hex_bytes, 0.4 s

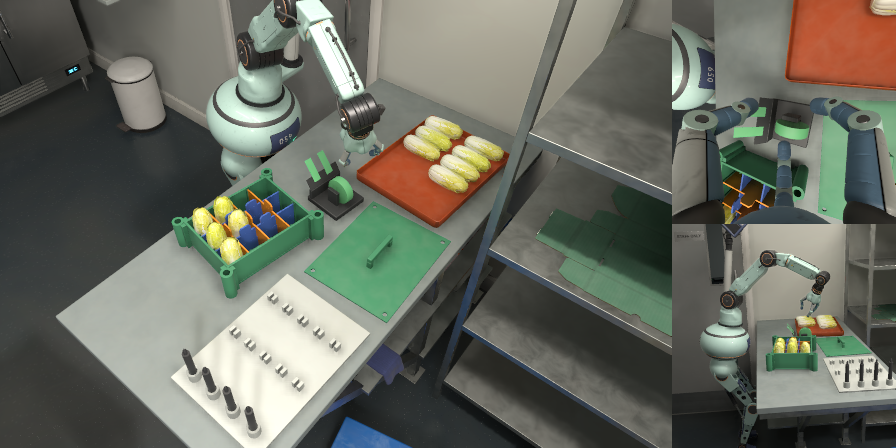R 64 952 1139, 1 86 51, 35 47 -81, 67, tips 0 -41 147, 36 21 147, -35 21 146. Base. Camera 1152, 0 74 67, 100 -1 0

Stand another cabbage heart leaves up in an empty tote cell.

C3B7FB9C58F581367A870800800800800800800800800800800800800
